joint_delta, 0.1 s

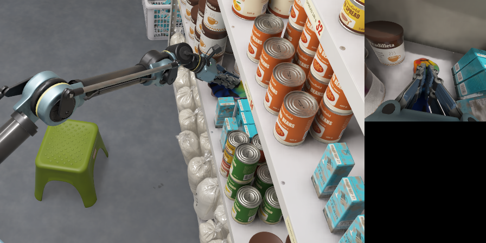R joints -84 72 112 -45 50 56, 510 1123 662, 60 58 -56, 70 -72 0, 6. Camera 1034 -55 1943, -33 54 -77, 80 60 8

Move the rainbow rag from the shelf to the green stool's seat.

R500499501500500500498
